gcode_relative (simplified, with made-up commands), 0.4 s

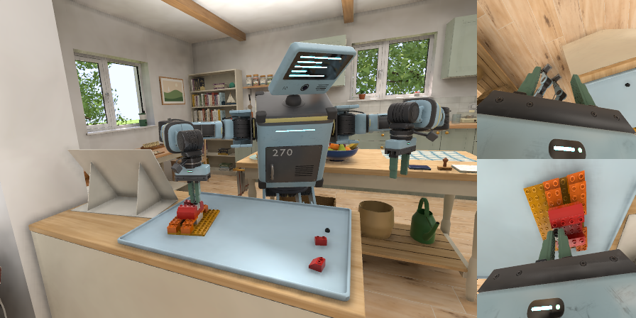R 472 -395 97, 1 0 -100, -12 -99 0, 8. L 409 320 152, 1 1 -100, 57 -82 0, 60. Base. Camera 1280 -174 407, -98 -7 -21, -7 100 -5

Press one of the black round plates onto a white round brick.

T1 G91 G1 X1.4 Y-0.2 Z-6.4 A0.0 B0.0 C0.0 S0.1
